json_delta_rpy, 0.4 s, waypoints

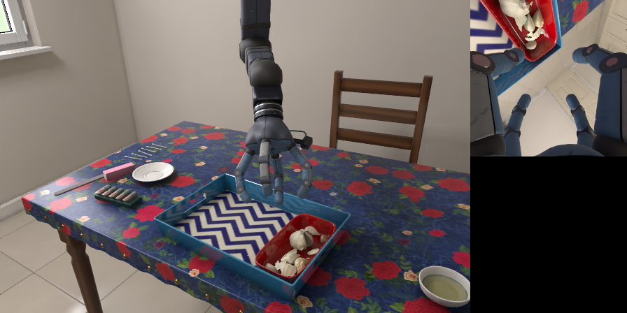R 200 -304 900, 36 -56 -74, 15 -75 64, 89, tips 0 -53 147, 52 0 147, 0 53 147, -53 0 147. Base. Camera 474 -841 1263, -50 75 -42, 84 54 -5

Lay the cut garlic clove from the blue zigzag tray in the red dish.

{"done": true}
